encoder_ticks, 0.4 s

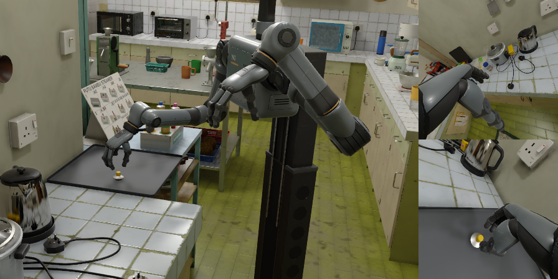R joints -5 25 -18 111 13 -62 15, 514 -235 66, 1 0 -100, 99 17 0, 33, tips 17 22 123, 26 72 125, 6 71 124, -13 40 67. L joints -13 63 55 131 81 -102 16, 381 471 457, 0 0 -100, -100 0 0, 96, tips 17 13 122, 29 -106 123, 6 -107 125, -18 -107 121. Torso joints 799. Base. Camera 879 1476 791, -38 -87 -33, -92 38 5
1992,2327,1847,3315,2193,1344,2217,33,17,22,123,26,72,125,6,71,124,-13,40,67,1895,2768,2676,3537,2971,890,2229,96,17,13,122,29,-106,123,6,-107,125,-18,-107,121,799,0,0,2048

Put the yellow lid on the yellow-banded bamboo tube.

1988,2324,1844,3314,2187,1350,2218,33,17,22,123,26,72,125,6,72,124,-13,40,66,1895,2768,2677,3537,2971,890,2229,96,17,13,122,29,-106,123,6,-107,125,-18,-107,121,799,0,0,2048
